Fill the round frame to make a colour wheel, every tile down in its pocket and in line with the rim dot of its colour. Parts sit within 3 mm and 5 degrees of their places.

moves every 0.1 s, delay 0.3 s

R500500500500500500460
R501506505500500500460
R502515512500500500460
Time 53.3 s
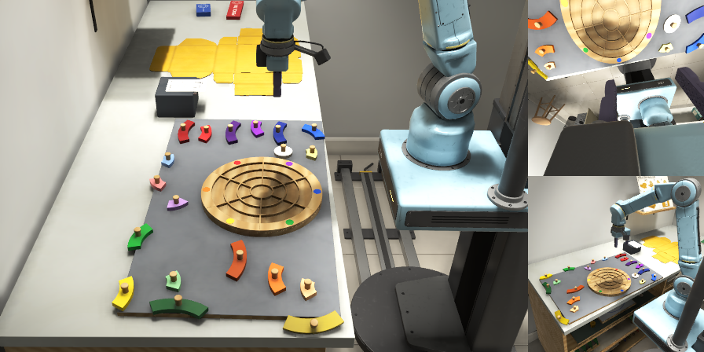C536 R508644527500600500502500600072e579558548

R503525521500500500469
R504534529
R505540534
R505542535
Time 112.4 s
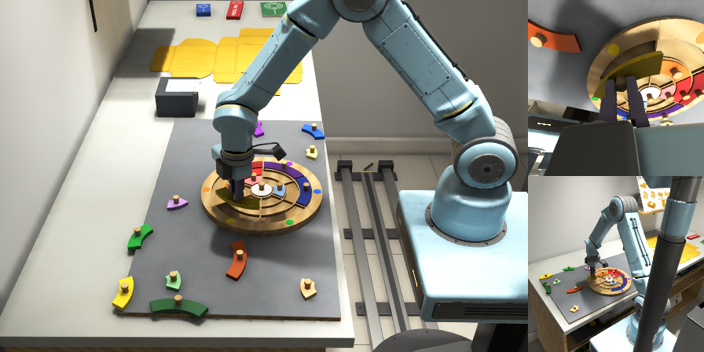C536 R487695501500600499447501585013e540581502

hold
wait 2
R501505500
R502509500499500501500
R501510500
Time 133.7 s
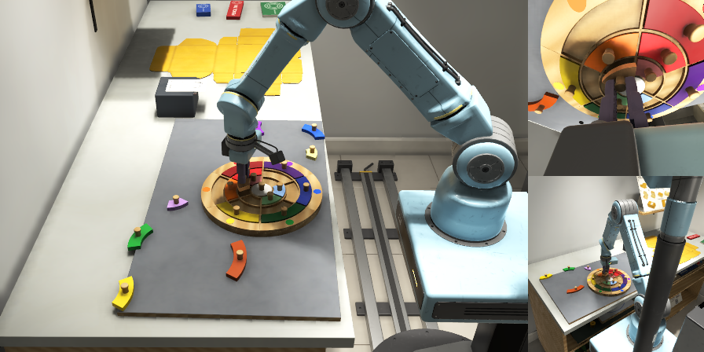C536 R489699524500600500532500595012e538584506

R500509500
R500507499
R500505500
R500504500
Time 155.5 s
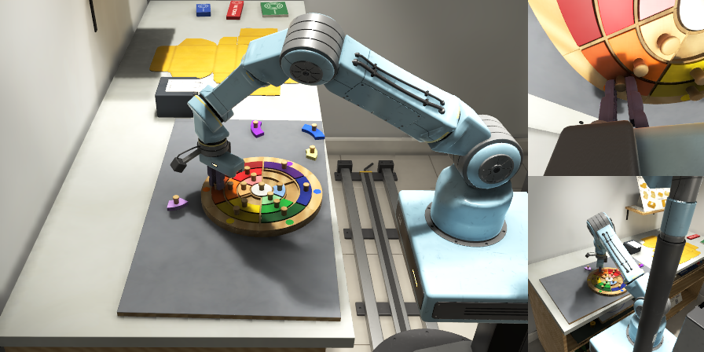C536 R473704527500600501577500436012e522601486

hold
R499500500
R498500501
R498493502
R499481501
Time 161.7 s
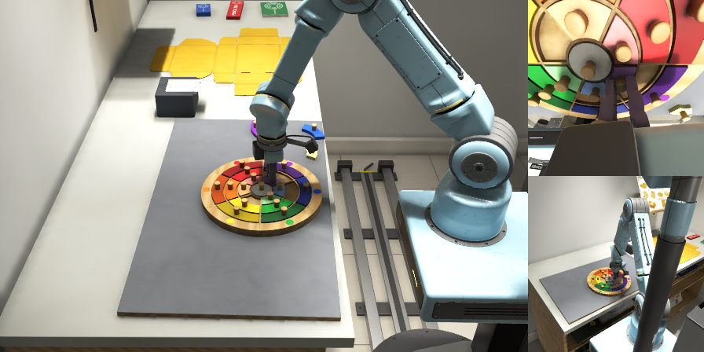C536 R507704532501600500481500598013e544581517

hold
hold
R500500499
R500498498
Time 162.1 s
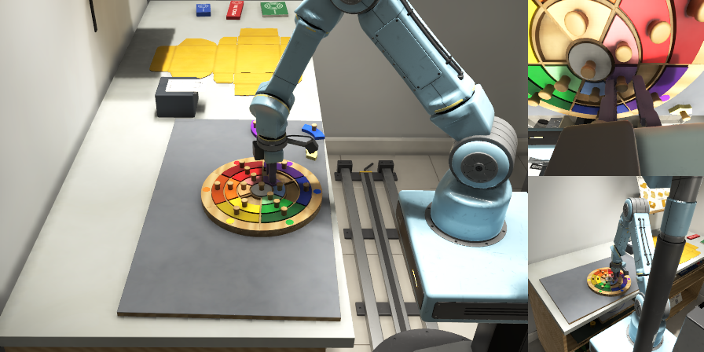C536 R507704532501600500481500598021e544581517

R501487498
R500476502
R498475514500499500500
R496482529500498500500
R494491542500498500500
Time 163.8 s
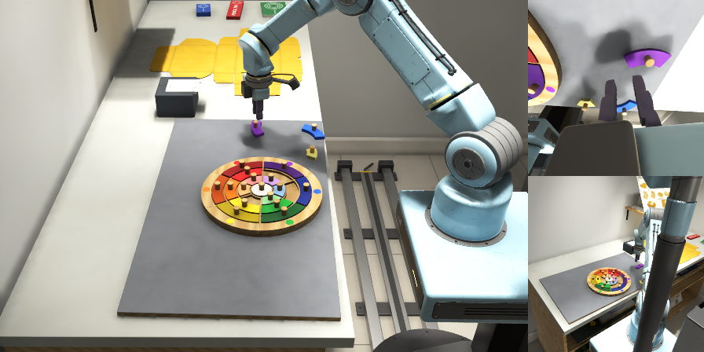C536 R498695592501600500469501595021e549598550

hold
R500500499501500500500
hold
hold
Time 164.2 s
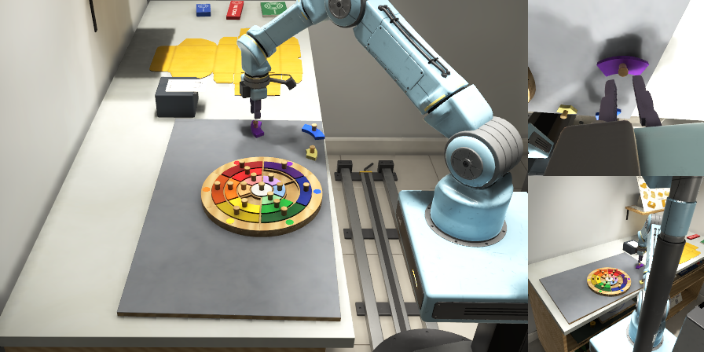C536 R497700598500600499468501595021e548603553

R500509501
R501518501
R501519501
R500514501500500500479
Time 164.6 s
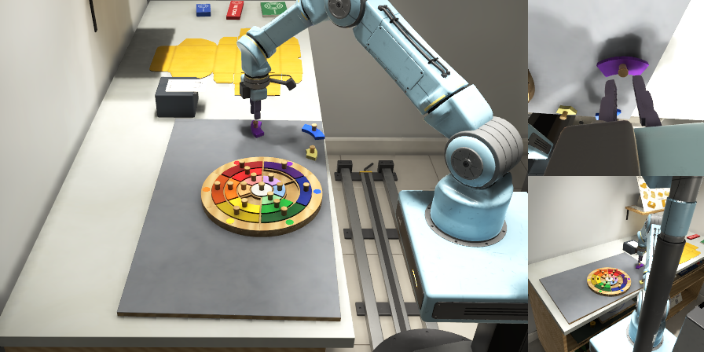C536 R497700598500600500468500595021e548603553

R499508502
R499503502
hold
hold
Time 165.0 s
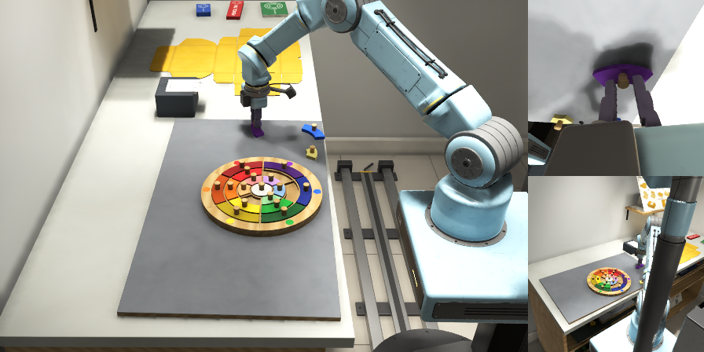C536 R497707598500600500468500595017e547607555

hold
R501487499500501500500
R501472496500504500500
R503462484500517500500
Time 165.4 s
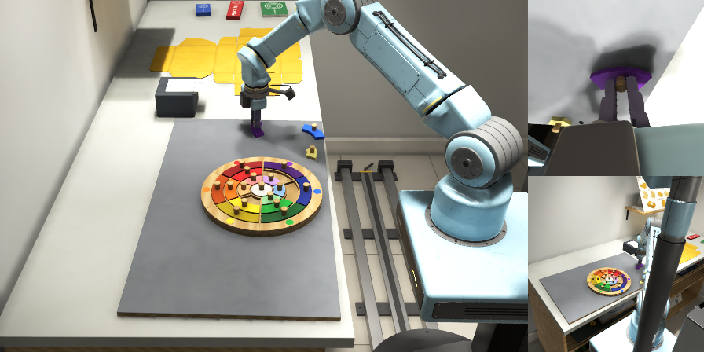C536 R497707599500600500468500595013e547607555

R506462471500532500500
R507473462499542500500
R508488458499546499500
R508498456499548499500
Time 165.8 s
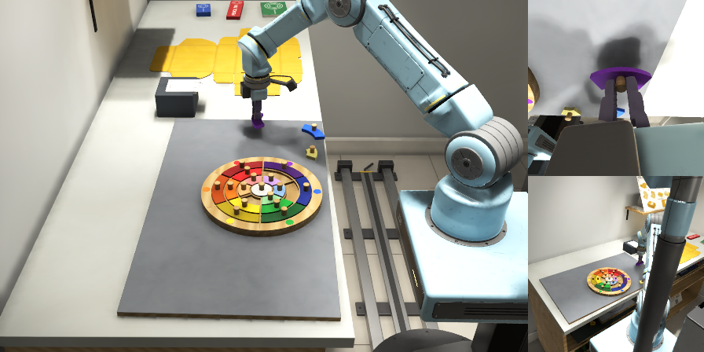C536 R498695594500600500486500599013e549595546

R509500455500550500500
R510500455499550500500e491484457
R509500453499552499500e491486455
R509500453499552499500e493488456
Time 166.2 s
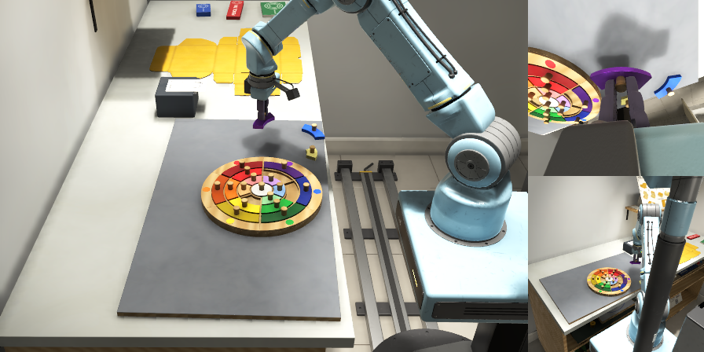C536 R502690576500600500553500585013e547585530

R510501453499553499500e495489456
R509506455500550500500
R508512459500545500500
R505517474499530500500
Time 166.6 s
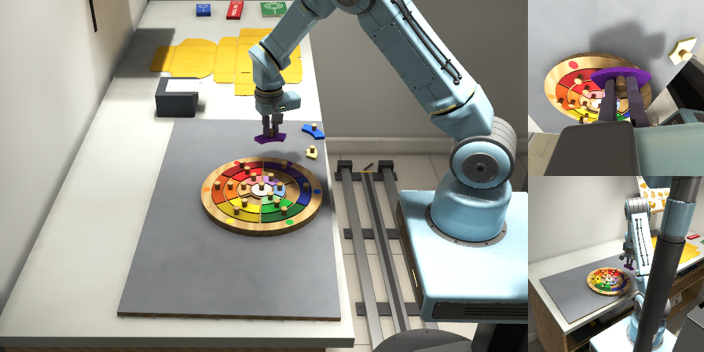C536 R506690556500600500597500522013e544579511

R503521489499514499500
R501518497
R500508499500500500500
hold
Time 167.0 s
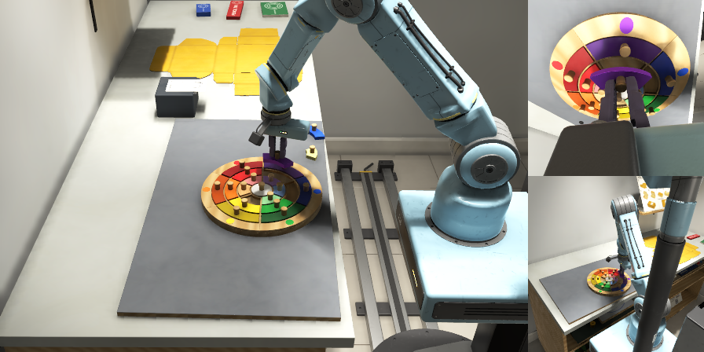C536 R509695541500600500594500467013e539581501

hold
R499504501
R499508501500500499500
R499509501
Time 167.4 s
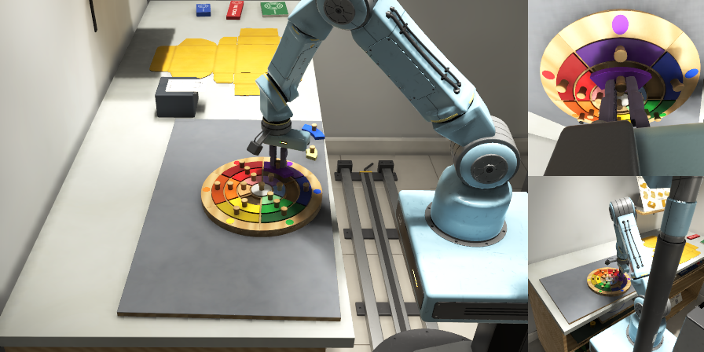C536 R509699541500600500594500466013e539582502

R500508500
R500507500
R500506500
hold
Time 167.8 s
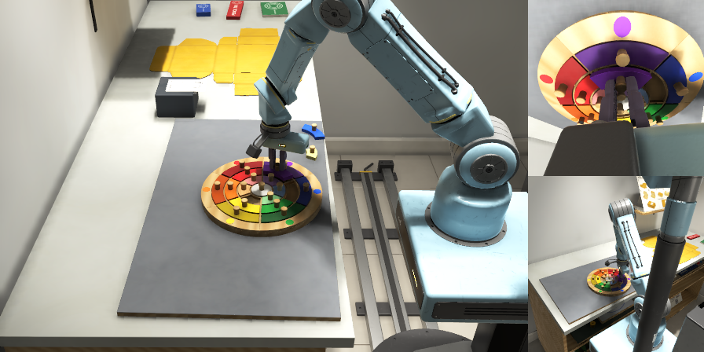C536 R509702541501600500594499466013e536584503

hold
R499497501
R499492501
R499490501
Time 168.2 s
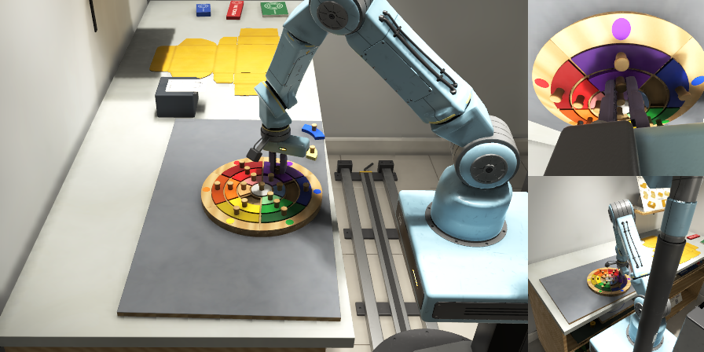C536 R509703541502600499594498466013e536585503

R500492500
R500496499
hold
hold
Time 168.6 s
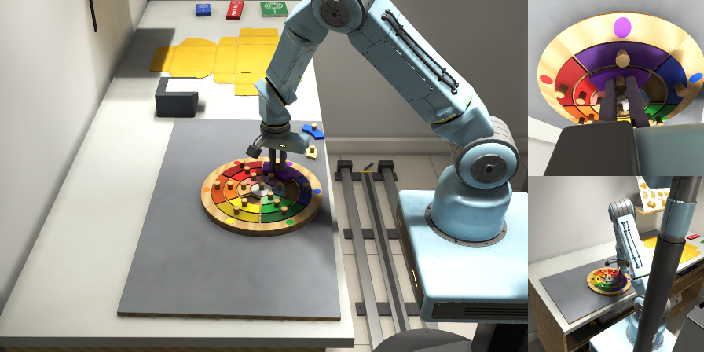C536 R509701541501600500594499466013e537583502

hold
R500500500500500497500
R501500500500501495500
R501503500500501495500
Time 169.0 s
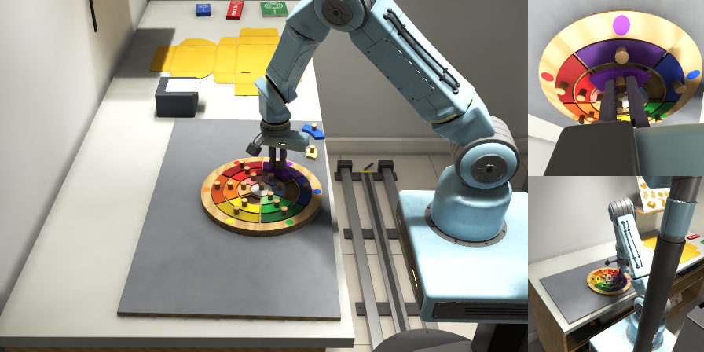C536 R509700541501600500594499466013e538583502

R501506500500501496500
R500507500
R500507500
R500507500
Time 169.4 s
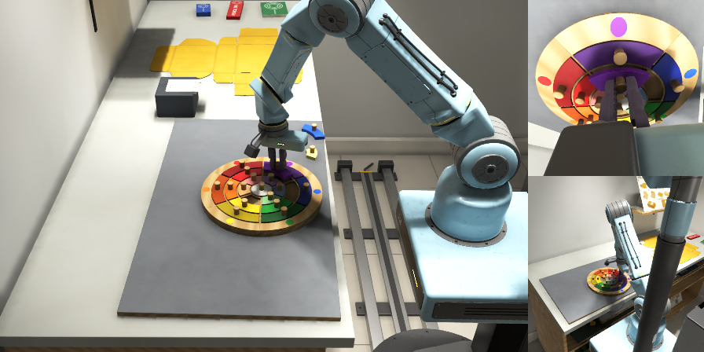C536 R509701541508600500593492464013e534586500

R500506500
R500504501
hold
hold
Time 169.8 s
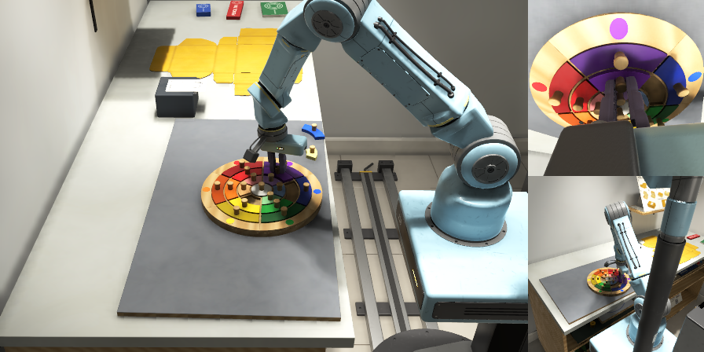C536 R509704541509600500593492464013e533587500

R500501500500500500510
R500501500500500500508
hold
hold
R500500500
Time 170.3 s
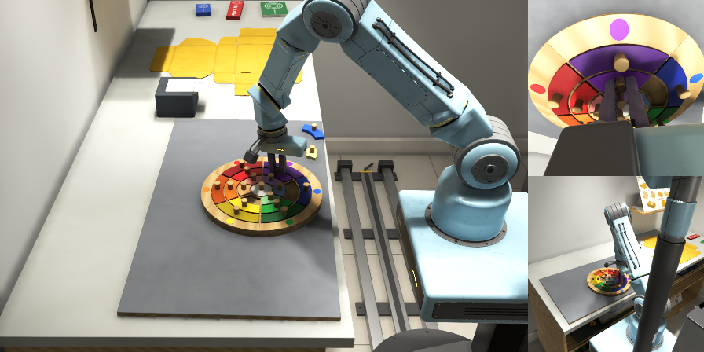C536 R509704541508600499593492464017e533588501

R498500501
R498493501
R499481501
R504474507499493500500
R511477521499480501500
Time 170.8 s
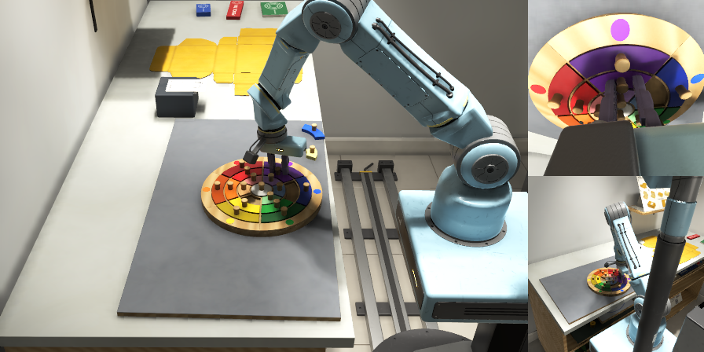C536 R509704541509600499593492464021e533587500

R518484536498467502500
R523493544497458502500
R526497550498453502500
R526499549498454503500
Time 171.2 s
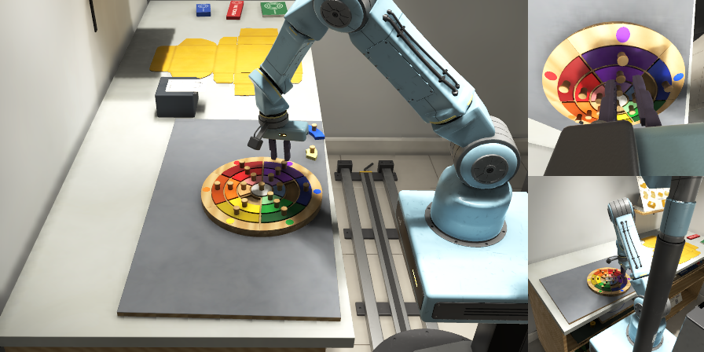C536 R512694547507600500598493484021e541581507

R526500549498454503500
R526500550499453502500
R525501547500454502500
R524505544500456502500
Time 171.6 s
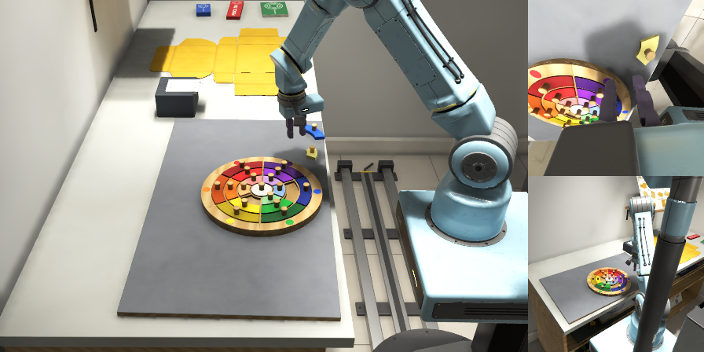C536 R523693568504600499586497551021e553579528

R521510539500463502500
R512514524500478502500
R506515511500489501500
R502509504501495500500
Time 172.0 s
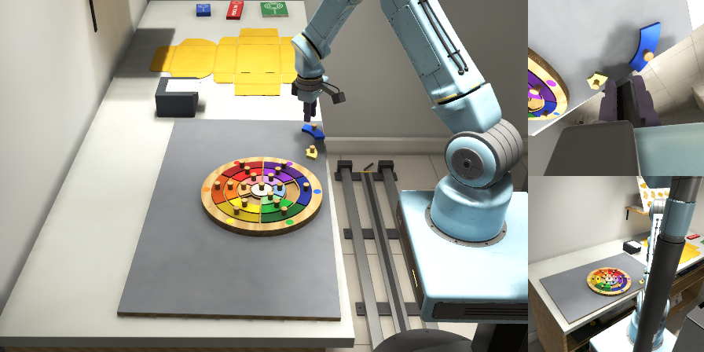C536 R534695589501600500535500594021e564582546

hold
hold
hold
R500509501
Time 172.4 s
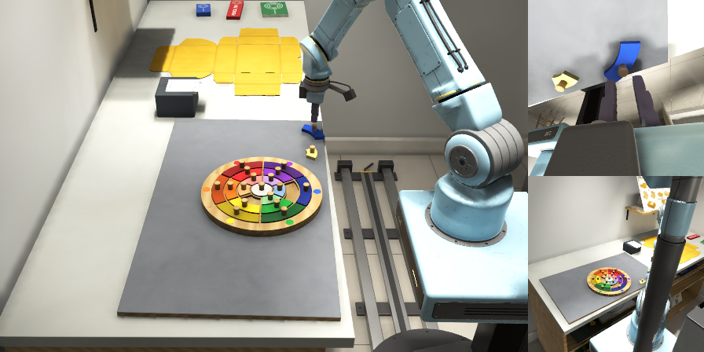C536 R536700593500600500519500598021e565585550

R500517501500501500500
R500518501
R500514501500500500479
R501508501
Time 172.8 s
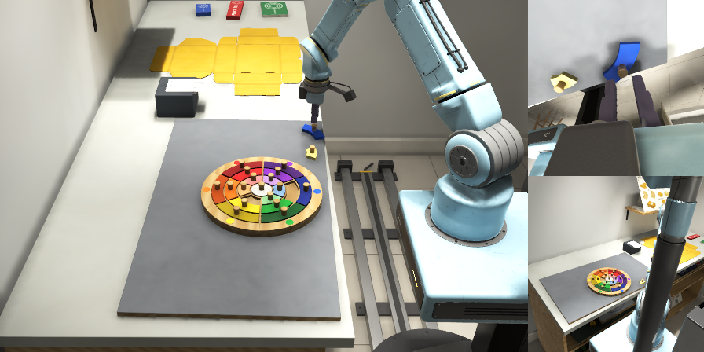C536 R536702594500600500519500598021e564587551

R501503502
hold
hold
hold
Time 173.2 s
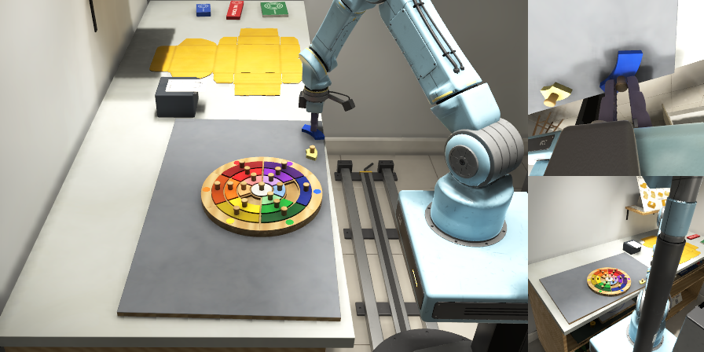C536 R536707594500600500520500598014e563590553

R500488499
R499474496500501500500
R496463483500505500500
R492462469500509500500
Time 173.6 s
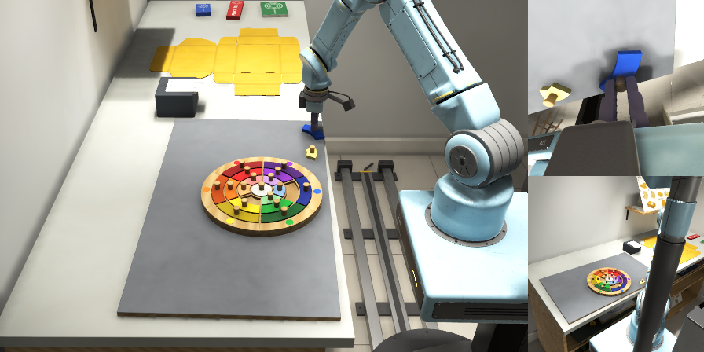C536 R536707594500600500520500598013e564589552

R488474454500512500500
R485487444499515500500
R483497440499516500500
R484499440500517500500
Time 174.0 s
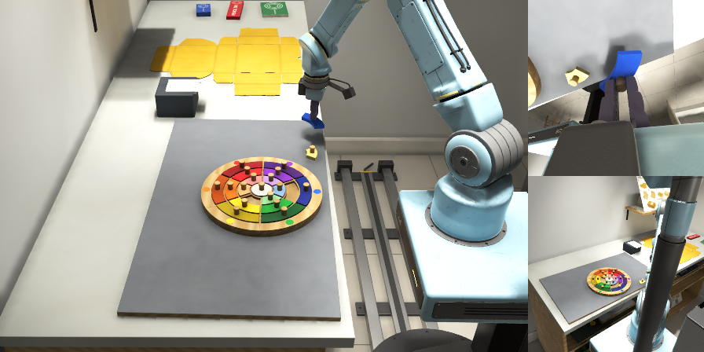C536 R534691585500600501529499596013e565577539

R484500439500517500500
R484500440499516500500
R484501441499516500500
R485501442500516500500
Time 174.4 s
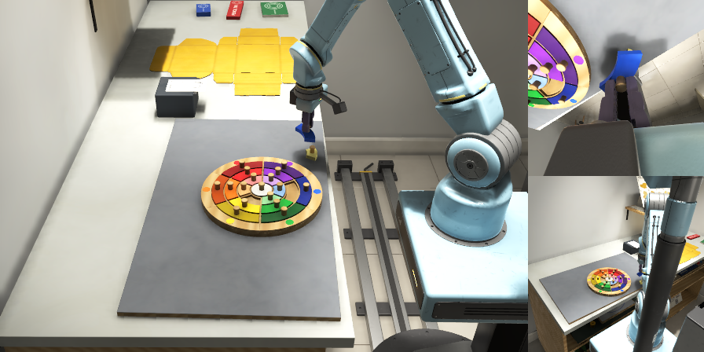C536 R527690559500600501552500585013e560572522

R486507446500515500500
R488514454499513500500
R493519473499508500500
R497520491
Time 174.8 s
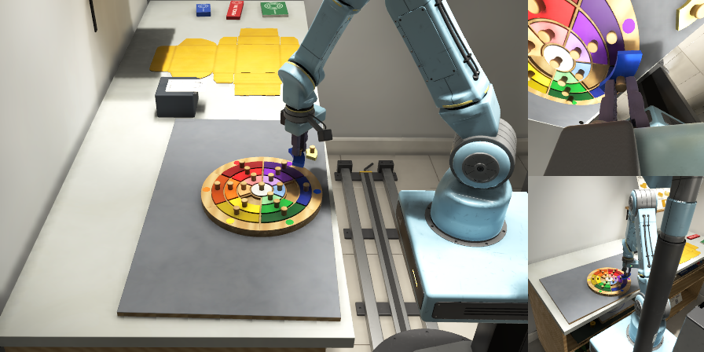C536 R520690533500600501571500570013e555570506

R499513499
hold
R501500500
hold
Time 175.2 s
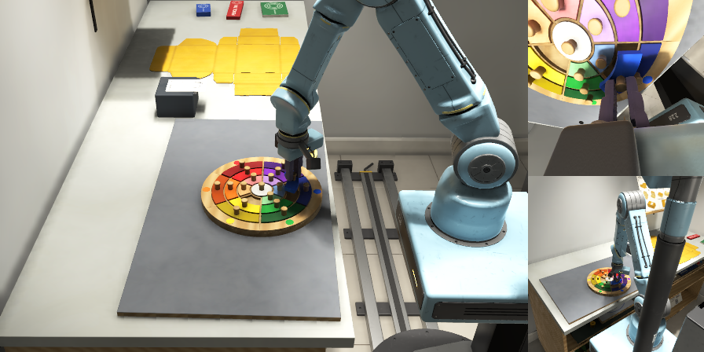C536 R517698523500600500578500563013e549574504

hold
R500504499
R500508499500499499500
R500509500
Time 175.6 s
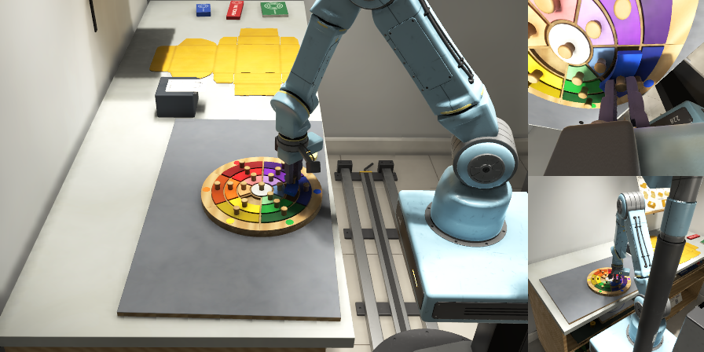C536 R517698523500600500578500563013e549574504

R500507500
R500506500
R500506500
R500504500
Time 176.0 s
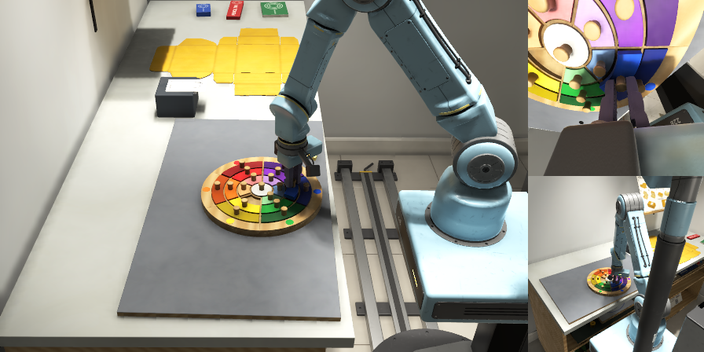C536 R517702523500600500577500564013e546576505

hold
hold
R500500500500500500510
R500500500500500500508
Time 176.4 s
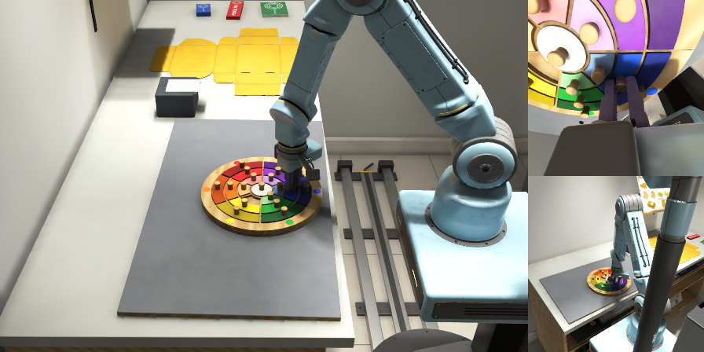C536 R518703523500600500577500564013e545577505

hold
hold
R499500500
R498500499
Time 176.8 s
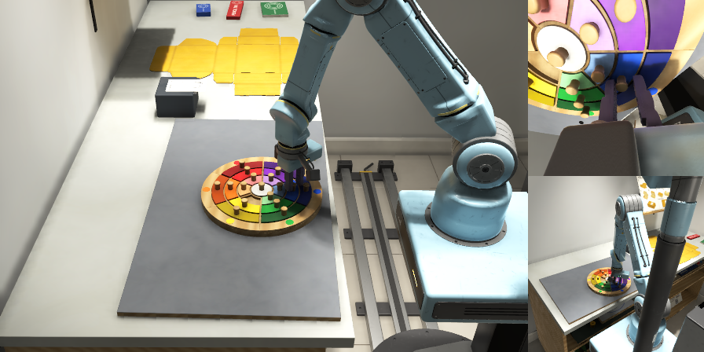C536 R518703523500600500577500564021e545577505

R498493498
R499480499
R503475508500495500500
R509479523500487500500
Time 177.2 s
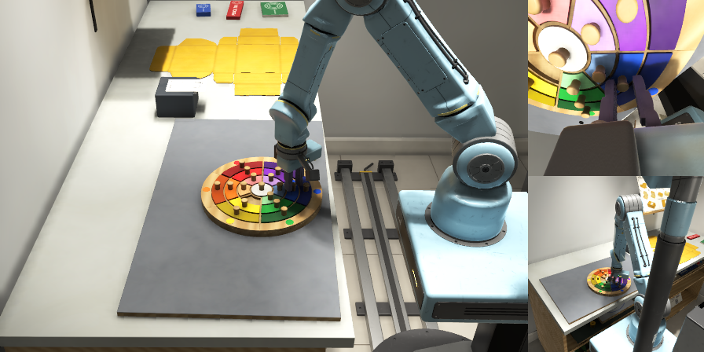C536 R517703523501600500577500564021e545576504

R514487538500480500500
R518493548500473500500
R520498553500470500500
R520500555500470500500
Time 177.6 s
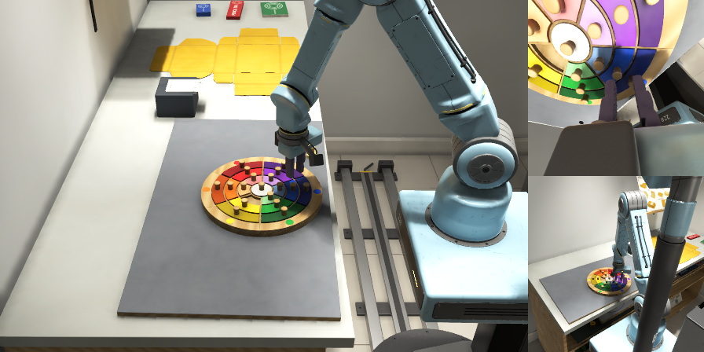C536 R519694529500600500568500573021e554571509

R519502552500471500500
R518506547500473500500
R514511537501479500500
R509516522501487500500
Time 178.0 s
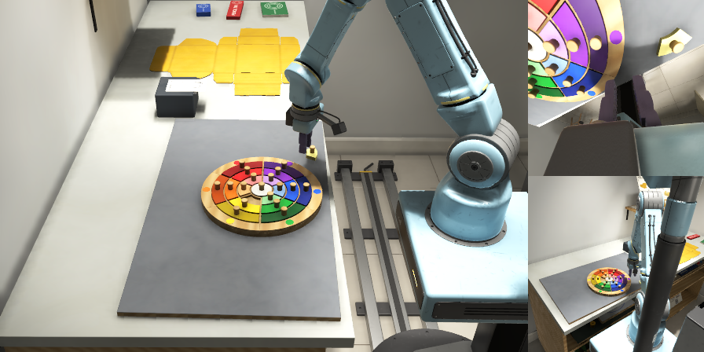C536 R528693552500600500530500595021e562573527

R503514509500494501500
R501506503
hold
hold
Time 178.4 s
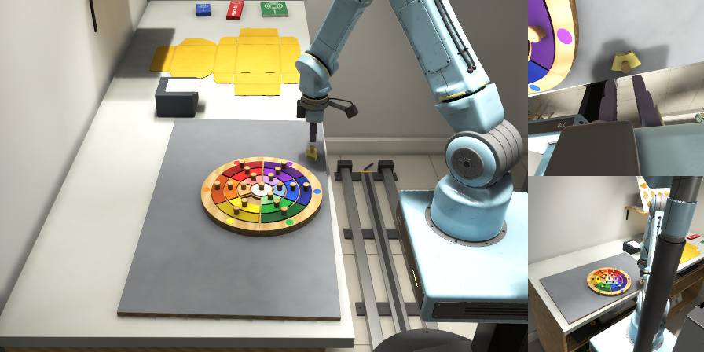C536 R533699566500600500503500600021e564577537

hold
R500509500
R500518500
R500519501500500499500
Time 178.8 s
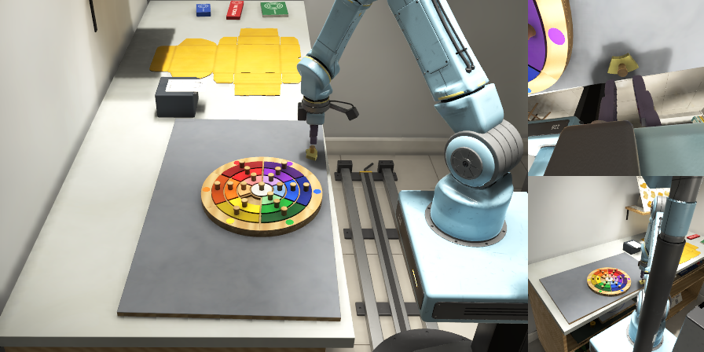C536 R533699566500600500502500600021e564577538

R500514501501500499479
R500507501
R500503502
hold
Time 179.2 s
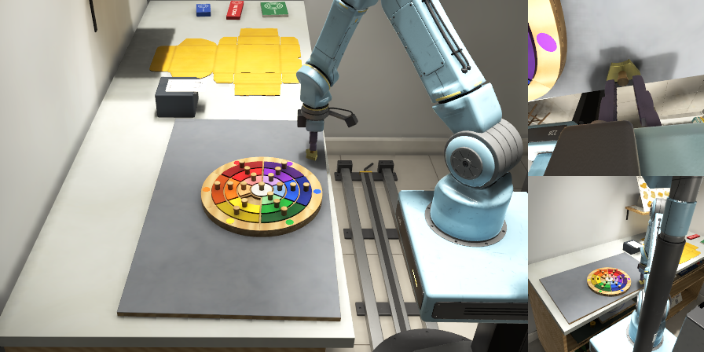C536 R533706566500600500502500600021e560582541

hold
hold
R500488499499501500500
R498474497499504500500
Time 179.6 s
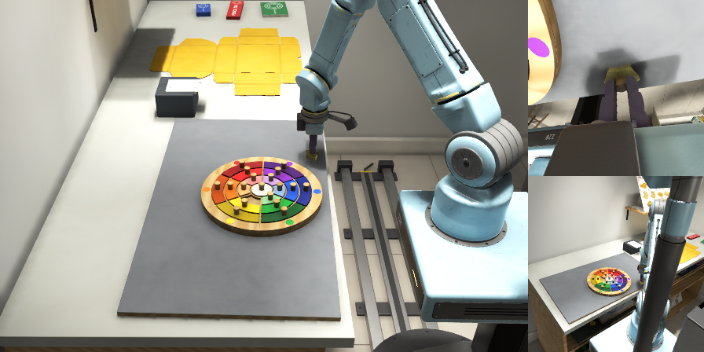C536 R533707567501600501502499600013e559582541

R490463487500515501500
R481463475500528500500
R474474466500539499500
R469488461500546500500
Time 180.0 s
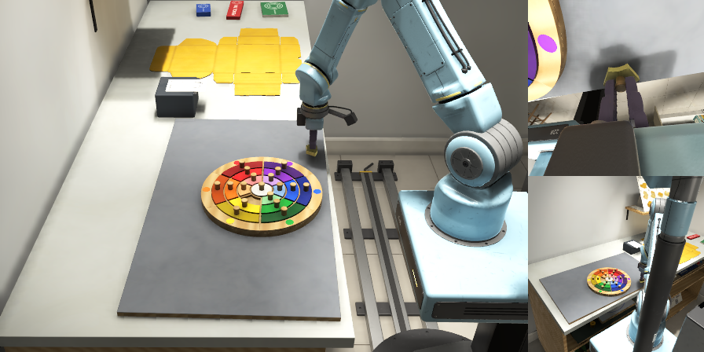C536 R533699566500600500509500600012e563576534

R466497458499549500500
R467500458499549500500
R467500459500550500500
R467500458500550500500
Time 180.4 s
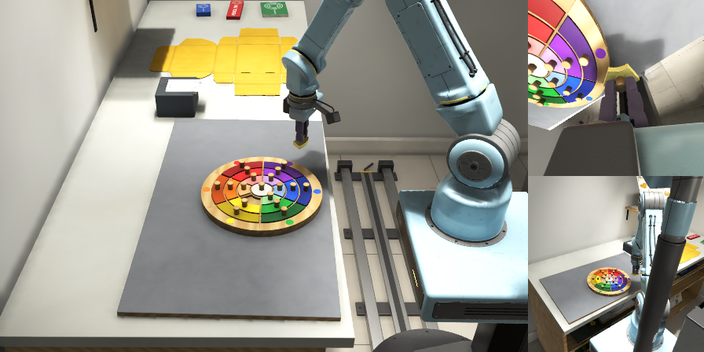C536 R521690551500600501565499576012e555572516

R468501459499549500500
R468502459499549500500
R471507462500545499500
R475514468500538500500
